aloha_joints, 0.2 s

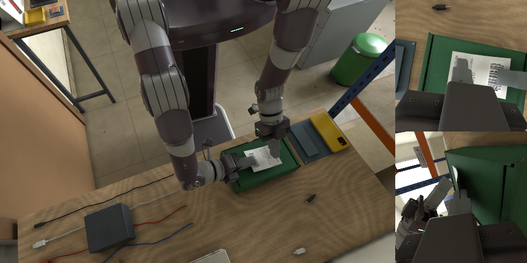R joints -2 92 5 66 -99 -69 107, 471 32 916, -6 92 -38, 3 -38 -93, 0. L joints -17 43 53 86 20 -39 2, 468 115 922, 59 4 -80, 8 -100 0, 0. Torso joints 887. Base. Camera 663 -179 1629, -44 9 -90, 27 96 -3
[-0.297, 0.747, 0.933, 1.504, 0.352, -0.678, 0.031, 0.00, -0.035, 1.600, 0.093, 1.156, -1.719, -1.210, 1.875, 0.00, 0.887, 0.000, 0.000, 0.000]

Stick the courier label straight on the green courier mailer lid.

[-0.301, 0.771, 0.934, 1.483, 0.350, -0.684, 0.035, 0.00, -0.035, 1.602, 0.093, 1.154, -1.719, -1.209, 1.876, 0.00, 0.887, 0.000, 0.000, 0.000]
